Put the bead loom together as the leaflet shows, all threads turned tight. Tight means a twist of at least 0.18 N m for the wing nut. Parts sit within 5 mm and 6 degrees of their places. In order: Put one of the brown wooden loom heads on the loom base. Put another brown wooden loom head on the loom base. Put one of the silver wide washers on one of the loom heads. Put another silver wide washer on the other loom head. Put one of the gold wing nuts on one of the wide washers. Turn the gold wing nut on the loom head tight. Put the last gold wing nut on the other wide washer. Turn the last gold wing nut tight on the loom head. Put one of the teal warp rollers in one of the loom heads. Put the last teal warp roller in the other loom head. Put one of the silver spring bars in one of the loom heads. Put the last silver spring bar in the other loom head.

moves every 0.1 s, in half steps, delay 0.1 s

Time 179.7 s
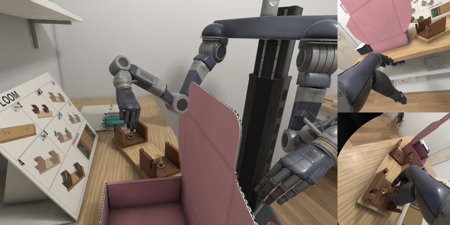C520 R465575422489599493559501419006t516531625i515562625m506543574r491540566l479539559e509565471 L566582352466593510582525551096t515512623i521394624m504394625r487393622l472396602e623584419

R500500504500474498500
R502500504500490500500
hold
hold
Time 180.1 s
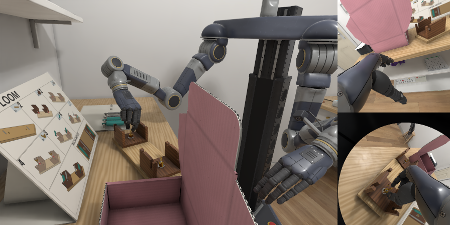C520 R465576423492599492574500432006t516531625i515562625m506543574r491540566l479539559e502562477 L566582352466593510582525551096t515512623i521394624m504394625r487393622l472396602e623584419

R502514500e496502516
R500530500500508500500e501510528
R502524502500546500500
R504506500500588500500
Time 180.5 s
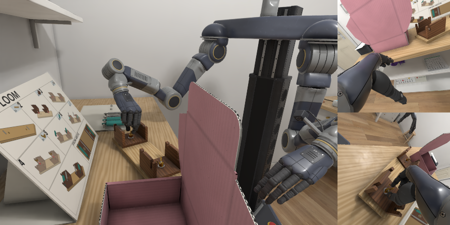C520 R465579423491599492572501431006t516531625i515562625m506543574r491540566l479539559e502563480 L566582352466593510582525551096t515512623i521394624m504394625r487393622l472396602e623584419

R504498498500608500500
R502498498502612500500
R500500498506612501500
R500500496506612501500
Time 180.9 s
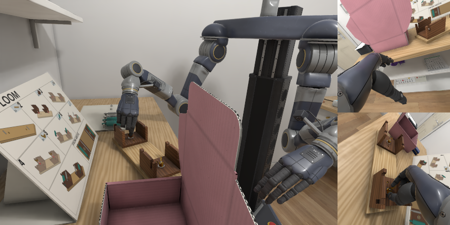C520 R465580423489599501506502400007t514531625i515562625m506543574r491540566l479539559e516574484 L566582352466593510582525551096t515512623i521394624m504394625r487393622l472396602e623584419

R500498498502612502500
R500498500495612506500
R500500500493612509500
R500500502495612510500t502501499
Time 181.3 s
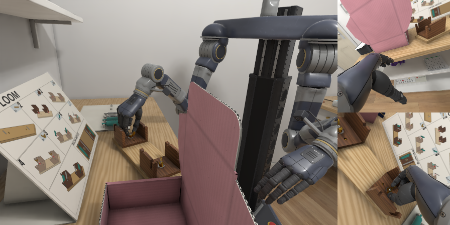C520 R465580423493599510422501438007t514531625i515562625m506543574r491540566l479539559e526578481 L566582352466593510582525551096t515512623i521394624m504394625r487393622l472396602e623584419

R498500502500612504500
R498498500502608500500t501501499
R498498500502590498500i500500501
R500498502500570498500t501502500
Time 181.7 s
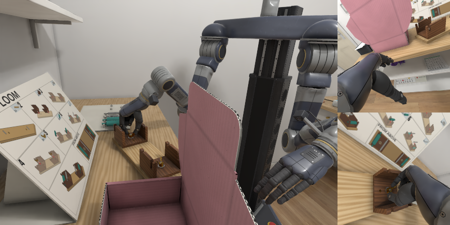C520 R465580423498599512400498506007t515531624i515562625m506543574r491540566l479539559e525574471 L566582352466593510582525551096t515512623i521394624m504394625r487393622l472396602e623584419

R500496502498560496500e493468449
R498496504498560498500e517466433
R498498504500564500500i500500499e539456416
R500500502500568500500e543442410
